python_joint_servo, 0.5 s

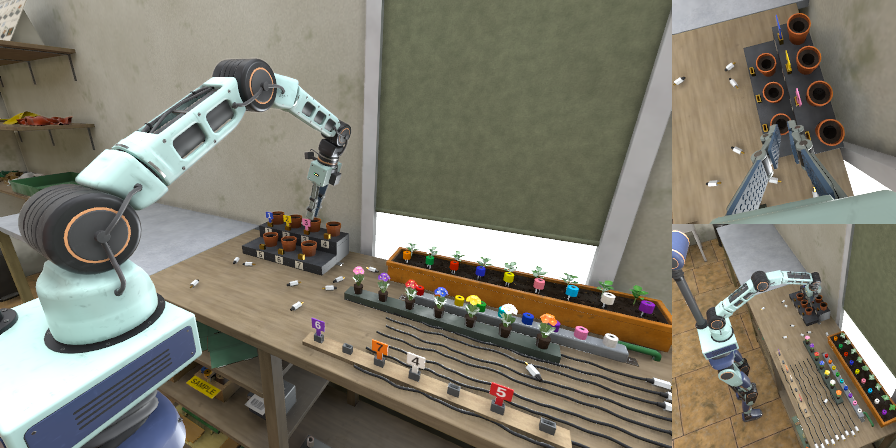R joints 4 53 4 60 19 66 -101, 688 68 189, 5 34 -94, 100 1 6, 16. Torso joints 441. Base. Camera -149 -494 516, 82 46 -35, 49 -87 -1
arm.servo_j([0.076, 0.926, 0.064, 1.043, 0.331, 1.154, -1.757])
arm.gripper.move(0.016)
torso.move(0.441)
base.move(0.000, 0.000, 0.000)

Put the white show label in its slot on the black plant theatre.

arm.servo_j([0.261, 0.762, 0.073, 1.383, 0.327, 1.056, -1.960])
